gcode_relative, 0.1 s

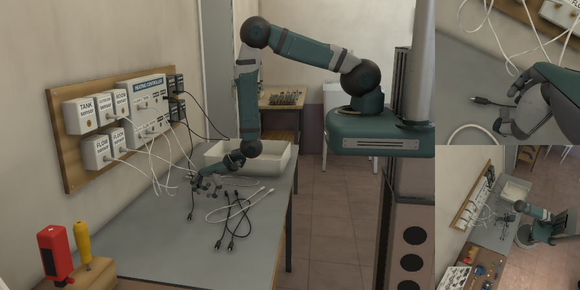R 547 117 65, 23 29 -93, 97 -15 19, 12, tips 17 28 106, 17 66 108, 6 43 74. Base. Camera 173 1135 566, 28 -92 -28, -96 -28 -5

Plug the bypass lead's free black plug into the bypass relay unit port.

G91 G1 X3.5 Y3.2 Z-3.6 A0.0 B1.1 C0.3 S11.9
